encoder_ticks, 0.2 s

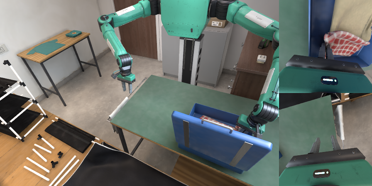R joints 85 32 -105 88 -100 68 -119, 661 -161 912, 14 1 -99, -4 -100 -1, 39. L joints 76 56 -111 61 117 -58 -5, 621 514 806, 0 -26 -96, 1 -96 26, 4. Torso joints 707. Base. Camera 1303 418 1610, -61 -46 -65, -52 85 -11
3020,2414,851,3047,905,2817,696,39,2916,2685,785,2746,3384,1389,1989,4,707,0,0,2048

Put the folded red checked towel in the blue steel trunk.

3020,2414,851,3047,905,2817,696,39,2913,2685,786,2747,3384,1392,1989,0,707,0,0,2048
